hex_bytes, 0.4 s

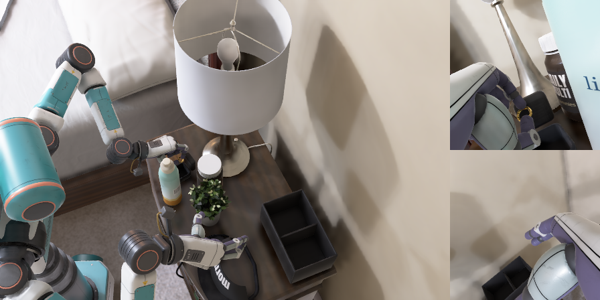R 4 1142 480, 37 57 73, 86 9 -50, 93, tips 15 -10 122, 23 103 119, 6 105 123, -9 32 78, -19 32 71. L -131 1562 903, 55 84 -5, -75 46 -48, 0, tips 18 -34 104, 18 -61 105, 7 -33 70, -8 -29 64, -17 -31 56. Camera 1630, 1 86 52, 100 -1 0

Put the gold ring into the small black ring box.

80080080080080080000080080080080080080080080080080080080080080080083A91E8E688382A7EBFFF800800800800800800800800800800800800800800800
